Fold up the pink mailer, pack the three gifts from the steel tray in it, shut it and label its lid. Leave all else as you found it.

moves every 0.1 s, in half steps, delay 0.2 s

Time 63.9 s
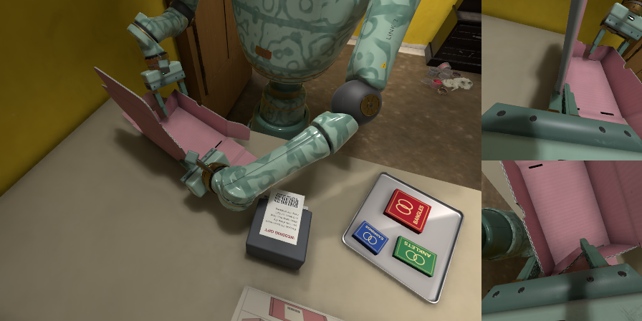C553 R441616398514594468421491440074e441583486 L454622348431536563564490576005e552577345

R449478604504548500500e499462601 L519474467498494512500
R470484570502534499500 L515474483501496513500
R484494536502520499500 L505472491503498514500
L504478494504498511500
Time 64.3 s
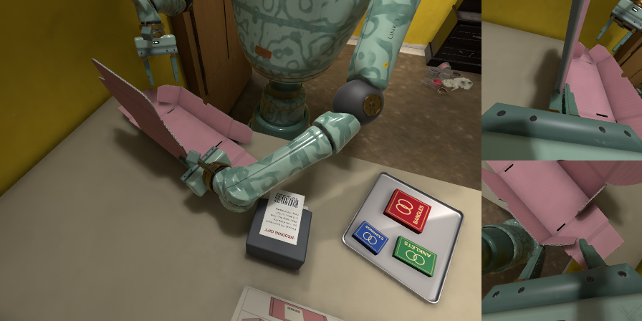C553 R432607416500593464405489471066e441577505 L456618346429530564564491576003e555577344

L501488497
hold
hold
hold
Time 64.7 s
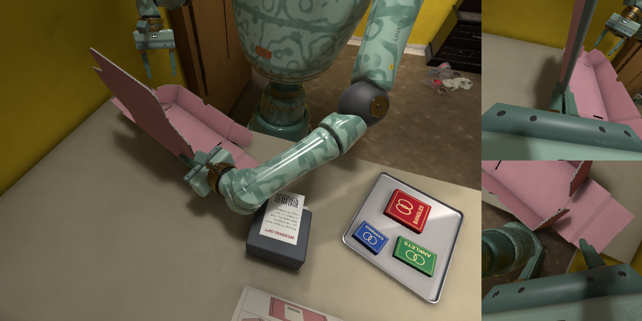C553 R431606419498593464404489476066e441576507 L456614345427525563564492577002e557578344

hold
R488510524497524497500
R473524547495548493500e543500550
R467534558494562491500e561506551
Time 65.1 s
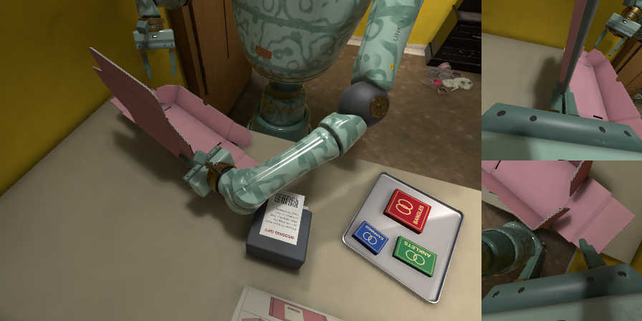C553 R430607419498593464403489478066e441576507 L456614345427525563564492577002e557578344

R464542555491568493500e578514545
R463554543478568500500e611526536
R461562532468562506500e637534521
R464566523464556512500e640534501
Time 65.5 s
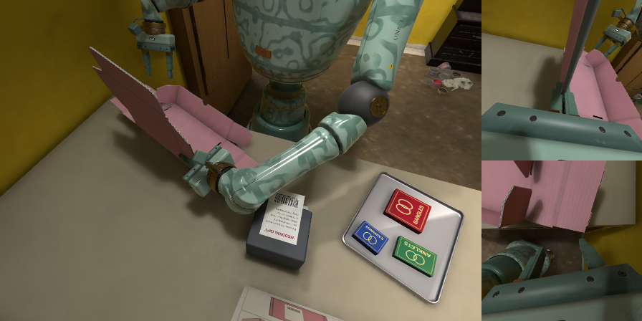C553 R421616431483590460405496531066e460579519 L456614345427525563564492577002e557577344

R466566511465550516500
R466542485479530513500
R463518461
R462506448
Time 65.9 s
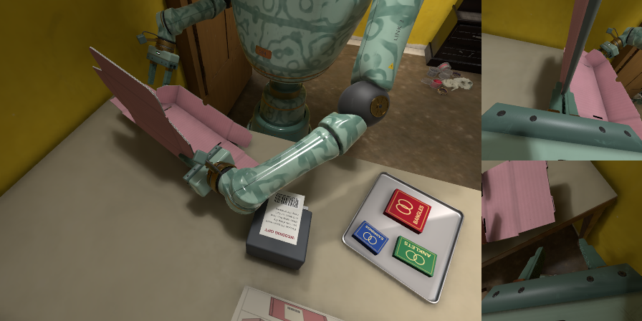C553 R413629433460577450421500562066e482585516 L456614345427525563564493577002e557578344

R469498450499500498500 L500500500
R487492467493500492500 L499510503495500498500
R505488481487500484500 L496520506491500493500
R519480484479500474500 L495526509490502491500
